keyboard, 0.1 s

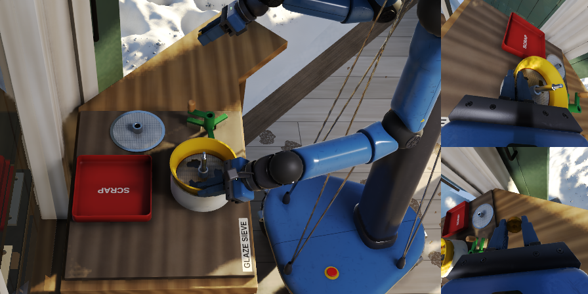R 34 1344 1515, -78 62 -11, 6 26 96, 31. L 44 1400 1036, -79 60 13, -7 -31 95, 8. Camera 1507, 4 77 64, 100 -6 0

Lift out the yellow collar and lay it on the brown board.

R> x31 L> r19 s2 x8
